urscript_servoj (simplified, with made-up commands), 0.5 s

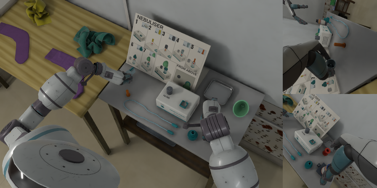R joints 72 35 -50 122 47 -86 31, 638 -13 1001, 0 0 -100, 82 58 0, 119, tips 21 -14 152, 30 130 154, 6 130 155. L joints 6 43 21 110 84 -56 -100, 590 491 843, 68 12 -73, -23 97 -6, 18, tips 21 -31 153, 23 -84 154, 9 -54 84. Torso joints 479. Base. Camera 170 -289 2220, 26 41 -88, 74 -66 -9
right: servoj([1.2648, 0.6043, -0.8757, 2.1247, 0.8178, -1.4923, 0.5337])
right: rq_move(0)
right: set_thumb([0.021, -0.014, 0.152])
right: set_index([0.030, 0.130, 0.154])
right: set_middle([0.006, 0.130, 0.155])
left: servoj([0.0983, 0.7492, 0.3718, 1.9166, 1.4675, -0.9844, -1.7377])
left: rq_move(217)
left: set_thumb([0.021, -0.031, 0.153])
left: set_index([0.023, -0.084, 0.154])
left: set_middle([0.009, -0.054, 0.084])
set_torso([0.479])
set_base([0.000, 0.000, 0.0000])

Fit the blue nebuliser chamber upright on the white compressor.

right: servoj([1.2640, 0.6041, -0.8763, 2.1231, 0.8174, -1.4912, 0.5330])
left: servoj([0.2072, 0.9389, 0.2579, 2.1177, 1.3968, -1.2178, -1.1497])
left: rq_move(249)
left: set_thumb([0.026, -0.066, 0.141])
left: set_index([0.029, -0.050, 0.142])
left: set_middle([0.009, -0.055, 0.079])
set_base([0.000, 0.000, -0.0001])
